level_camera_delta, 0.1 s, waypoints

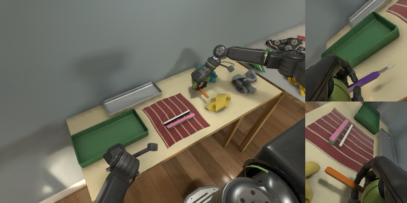R 234 689 714, -1 100 -1, -90 -1 -43, 3, tips 18 31 106, 19 55 108, 7 44 65, -10 41 58, -21 41 52. L -127 675 301, 1 100 -1, 52 -1 -85, 1, tips 17 -34 107, 19 -57 108, 6 -44 65, -10 -42 57, -22 -41 52. Base. Camera 1515, -2 74 68, 100 2 0

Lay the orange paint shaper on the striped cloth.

R506472502500512500497t500502499i501496498m500500500r501500500l501499501 L519489519500501500499t500495498i500504498m500500500r500500500l501501501 B500499500
